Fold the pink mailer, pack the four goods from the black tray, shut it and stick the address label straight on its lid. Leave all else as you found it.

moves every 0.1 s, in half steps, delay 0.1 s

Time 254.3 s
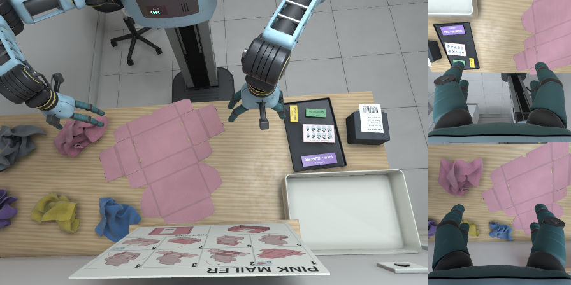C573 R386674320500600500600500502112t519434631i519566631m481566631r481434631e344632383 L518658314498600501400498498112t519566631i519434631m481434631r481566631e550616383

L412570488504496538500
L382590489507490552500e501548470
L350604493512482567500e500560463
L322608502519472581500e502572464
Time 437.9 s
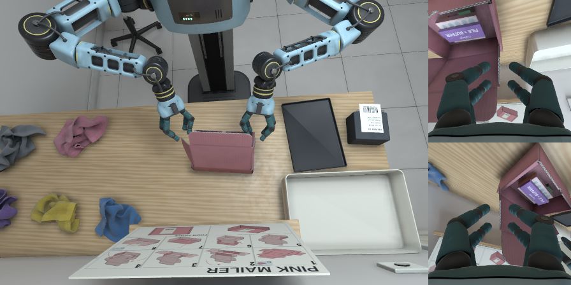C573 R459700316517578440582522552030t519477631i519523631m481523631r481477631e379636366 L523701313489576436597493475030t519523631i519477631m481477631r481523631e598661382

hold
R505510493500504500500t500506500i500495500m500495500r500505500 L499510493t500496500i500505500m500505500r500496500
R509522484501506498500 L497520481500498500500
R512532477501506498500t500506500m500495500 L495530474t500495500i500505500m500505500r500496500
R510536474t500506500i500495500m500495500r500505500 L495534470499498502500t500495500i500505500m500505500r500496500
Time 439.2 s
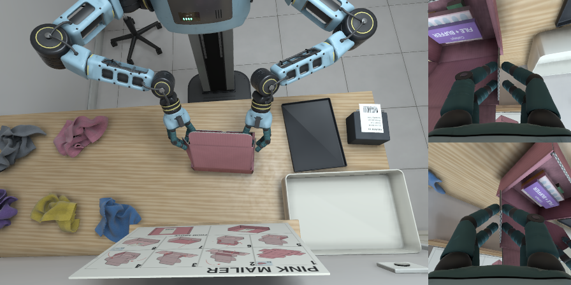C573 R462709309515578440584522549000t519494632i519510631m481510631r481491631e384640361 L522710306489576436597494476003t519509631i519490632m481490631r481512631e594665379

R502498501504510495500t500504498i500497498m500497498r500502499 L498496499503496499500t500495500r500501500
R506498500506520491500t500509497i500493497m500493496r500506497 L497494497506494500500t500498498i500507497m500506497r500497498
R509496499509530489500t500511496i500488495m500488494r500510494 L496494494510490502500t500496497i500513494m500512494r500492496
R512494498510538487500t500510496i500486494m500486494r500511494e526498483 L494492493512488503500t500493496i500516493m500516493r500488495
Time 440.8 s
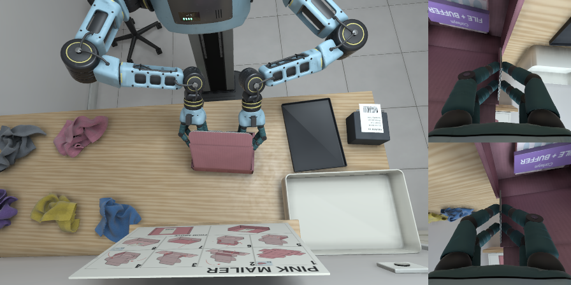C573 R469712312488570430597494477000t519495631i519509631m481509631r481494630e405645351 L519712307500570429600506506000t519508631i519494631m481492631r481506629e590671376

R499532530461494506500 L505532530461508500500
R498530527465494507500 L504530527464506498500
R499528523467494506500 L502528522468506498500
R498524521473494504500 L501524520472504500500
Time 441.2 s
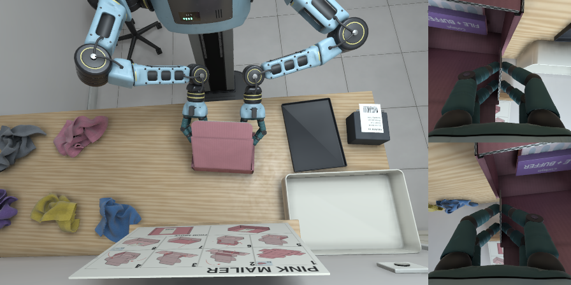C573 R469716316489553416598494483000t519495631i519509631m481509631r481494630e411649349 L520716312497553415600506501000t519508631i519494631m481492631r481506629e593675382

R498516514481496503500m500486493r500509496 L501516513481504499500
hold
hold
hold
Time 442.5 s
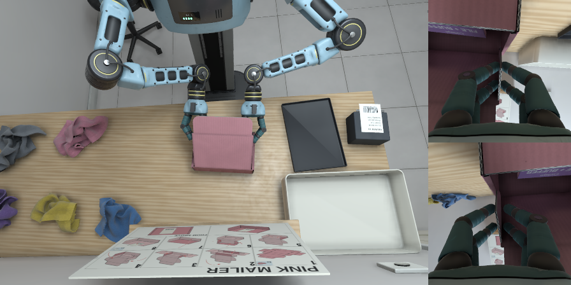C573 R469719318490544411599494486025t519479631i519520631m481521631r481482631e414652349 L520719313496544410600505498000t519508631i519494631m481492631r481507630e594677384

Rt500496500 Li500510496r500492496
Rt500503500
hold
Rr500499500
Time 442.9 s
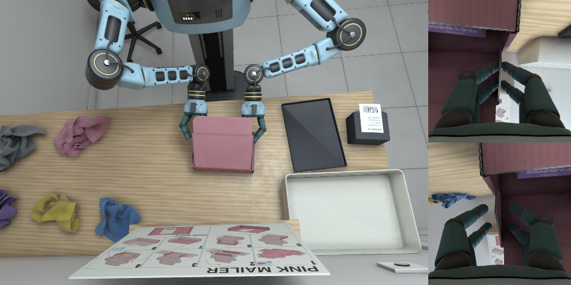C573 R469719318490544411599494486031t519476631i519523631m481523631r481478631e414652349 L520719313496544410600505498000t519508631i519494631m481492631r481507630e594677384

hold
R497498503
R495498502
hold
R495500502
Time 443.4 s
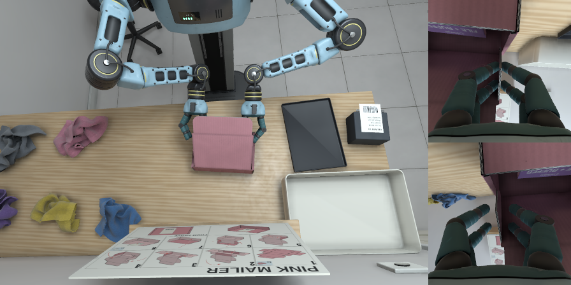C573 R468719318490544411599494486030t519477631i519523631m481523631r481477631e414652349 L520719313496544410600505498000t519508631i519494631m481492631r481507630e594677384

R495500502
R494498504
R497492514
R501484530
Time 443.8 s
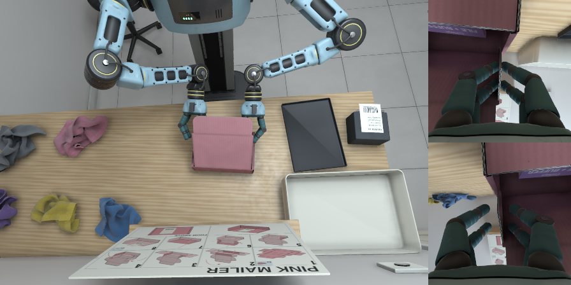C573 R468719318490544411599494486030t519477631i519523631m481523631r481477631e413652349 L520719313496544410600505498000t519508631i519494631m481492631r481507630e594677384

R505474556
R511464575501502498500
R527458582501510487500e532512496
R546454579502518473500e550524499
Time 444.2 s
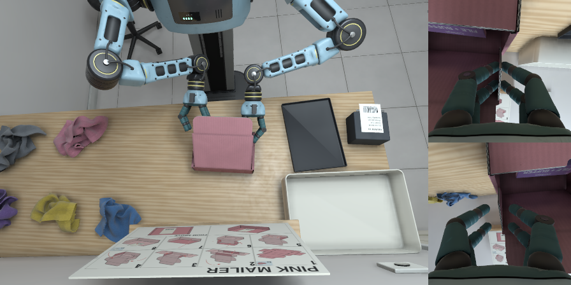C573 R469715326490545411599493485030t519477631i519523631m481523631r481477631e414652349 L520719313496544410600505498000t519508631i519494631m481492631r481507630e594677384

R560450571503526460500e570504498
R563442562503530454500e582468501 L499500502e499498497
R552434547502532451500e568444504 Le500498496
R537428530503534449500e543436506
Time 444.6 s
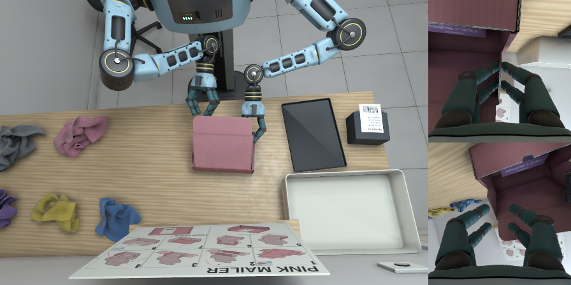C573 R478706338487549413592473472030t519477631i519523631m481523631r481477631e423652348 L520719313496544410600505498000t519508631i519494631m481492631r481507630e594677384

R522426511504536448500e510436506
R510428497505536446500e488434508
R504434489505534446500e478432511 Lt500491496m500512495r500491495
R503444486502534447500e477436510
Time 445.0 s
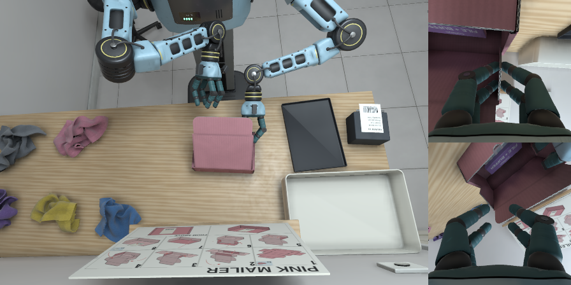C573 R482694339486555418570447452030t519477631i519523631m481523631r481477631e427639349 L521719313496544410600506498000t519508631i519494631m481492631r481507629e594677384

R510456487502534447500e484440513
R517466485504534448500e494446515
R530480484504534448500e505452515
R542490482505534446500e516464513
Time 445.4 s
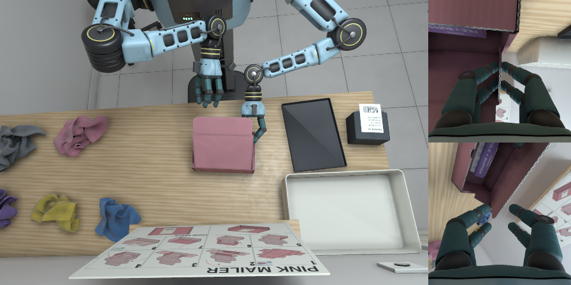C573 R485688337487561422541431440030t519477631i519523631m481523631r481477631e425630351 L520719313496544410600506498000t519508631i519494631m481492631r481507629e594677384

R554502479505534446500e526488506
R562510475504534448500e529510499
R562514473504530452500e528526494
R555516477503524460500
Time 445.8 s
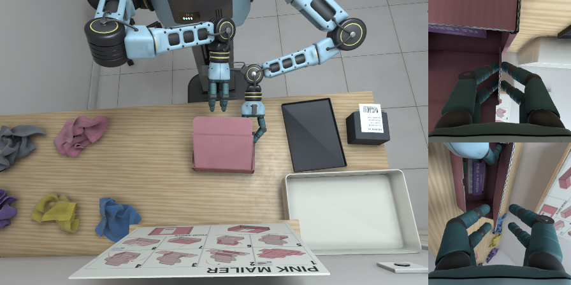C573 R494689332491566425507426434030t519477631i519523631m481523631r481477631e430630352 L521719313496544410600506498000t519508631i519494631m481492631r481507629e594677384

R536510484502514473500
R517506494500506485500
hold
hold
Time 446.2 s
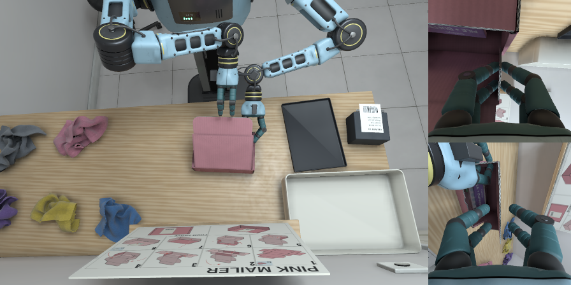C573 R499690330494567426494426433030t519477631i519523631m481523631r481477631e432632351 L521719313496544410600506498000t519508631i519494631m481492631r481507629e594677384

hold
hold
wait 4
R494512489500498500500t500504500i500495500m500495500r500505500
R493526475500496500500
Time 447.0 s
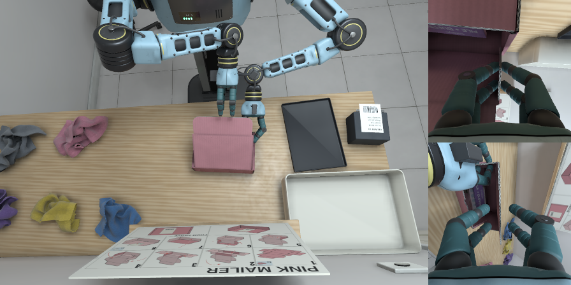C573 R499691330494567426494426433029t519477631i519523631m481523631r481477631e432633351 L521719313496544410600506498000t519508631i519494631m481492631r481507629e594676384

R492536467t500504500i500495500m500494500r500505500
R495538465t500504500i500495500m500494500r500505500
R496526477t500504500i500495500m500495500r500505500
R496514488t500504500i500495500m500494500r500505500
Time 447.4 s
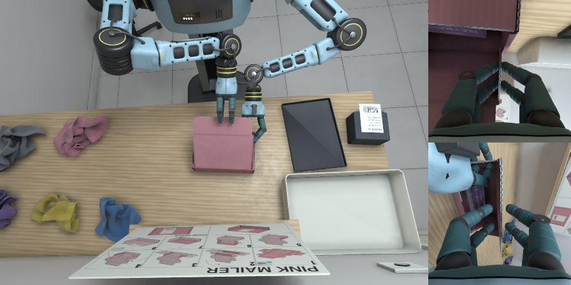C573 R499696325495567426495426433019t519482631i519517631m481517631r481483631e430635350 L521719313496544410600506498000t519508631i519494631m481492631r481507629e594676384

Rt500504500i500495500m500494500r500505500
Rt500504500i500495500m500494500r500505500
Rt500504500i500495500m500494500r500505500
Rt500504500i500495500m500499500r500505500
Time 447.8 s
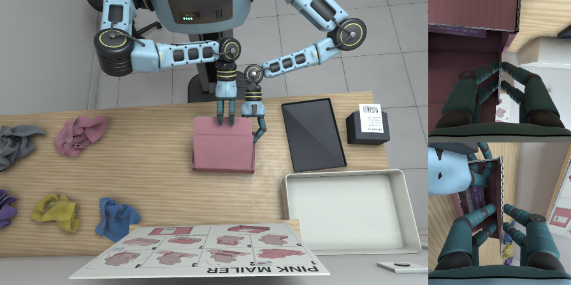C573 R498697324495567426495426433009t519487631i519512631m481511632r481488631e430636350 L521719313496544410600506498000t519508631i519494631m481492631r481507629e594676384

Rt500504500i500495500r500505500
Rt500504500i500497500r500505500
Rt500504501i500500499r500504500
Rt500504500i500500499r500500499
Rt500505497i500489495m500490495r500510495
Rt500516490i500470483m500471483r500528482
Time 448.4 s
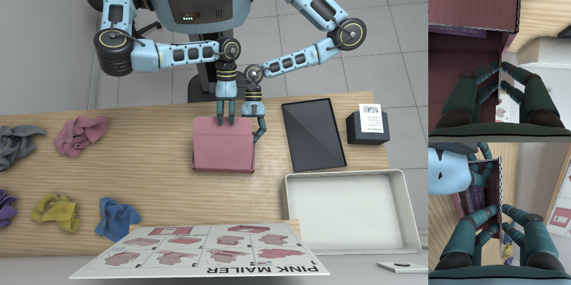C573 R498697324495567426495426433000t519494631i519510631m481510631r481493631e430636350 L521719313496544410600506498000t519508631i519494631m481492631r481507629e594677384

Rt500525482i500458467m500459468r500540467
Rt500528480i500456462m500458464r500542462
R499498504t500527480i500457462 Lt500495498i500505498m500506498r500495498
Lt500501500i500501500m500501500r500501500
Rt500526481 Lt500502500i500498500m500498500r500502500
Lt500504500i500496500m500496500r500504500
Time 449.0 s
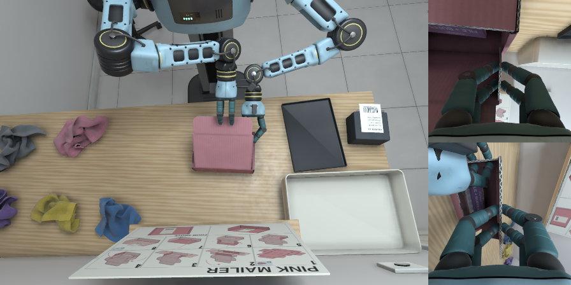C573 R498697324495567426495426433000t519495629i519507631m481507630r481495630e430636350 L521719313496544410600506498000t519509631i519493631m481492631r481507629e594676384

Lt500510500i500486500m500488500r500511501
Lt500524499i500475499m500476499r500524501
Lt500537498i500467499m500468499r500533501
Lt500525499i500474499m500475499r500525500
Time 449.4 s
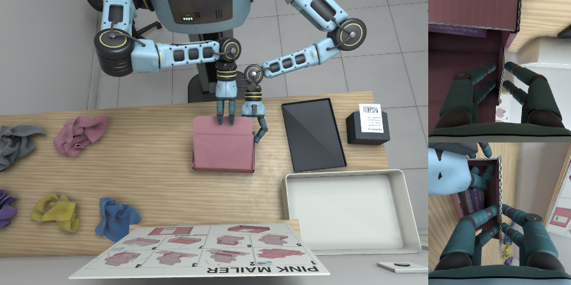C573 R498697324495567426495426433000t519495629i519507631m481507630r481495630e430636350 L521719313496544410600506498031t519525631i519478631m481477632r481522631e594677384

Lt500512500i500484500r500516500
Lm500494500
hold
Li500499500
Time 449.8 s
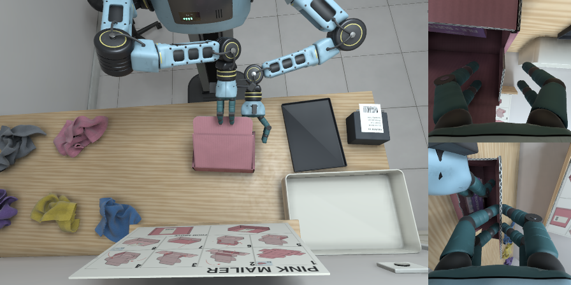C573 R498697324495567426495426433000t519495629i519507631m481507630r481495630e430636350 L521719313496544410600506498070t519544631i519457631m481457631r481542631e594677384

L499498502t500499500
L501498503
hold
L501498503
L501500503
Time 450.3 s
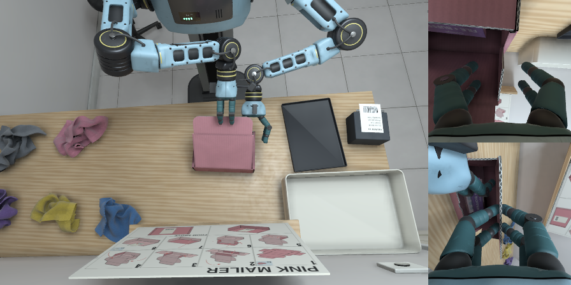C573 R498697324495567426495426433000t519495629i519507631m481507630r481495630e430636350 L521719313496544410600506498070t519543631i519457631m481457631r481543631e594676384

L502500501
L502494512
L502486527
L502476548500502500500
